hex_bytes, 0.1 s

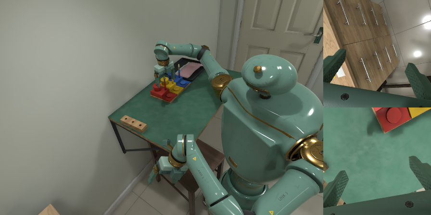R -46 619 968, 0 100 1, 79 0 61, 105. L -77 714 383, -48 87 -13, 84 50 22, 102. Base. Camera 1782, -8 65 76, 99 12 0

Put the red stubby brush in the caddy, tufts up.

77D7B37FD800800800001800800800800800800000800800800
